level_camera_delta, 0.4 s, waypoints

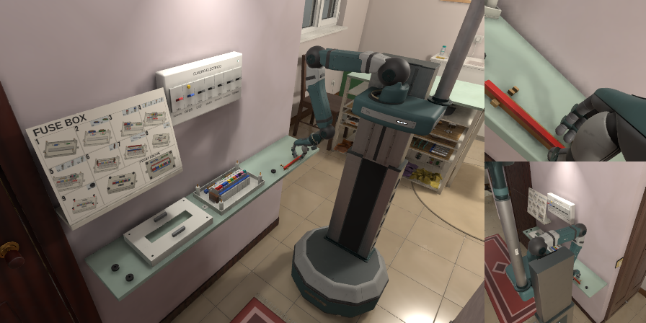R 327 906 1411, -7 100 6, -74 -9 66, 18, tips 15 30 124, 21 63 125, 4 63 125. Base. Camera 936, 1 56 83, 100 -3 0

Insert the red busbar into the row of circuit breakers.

R500506500500500500499t500500500i500500500m500500500 B500500500
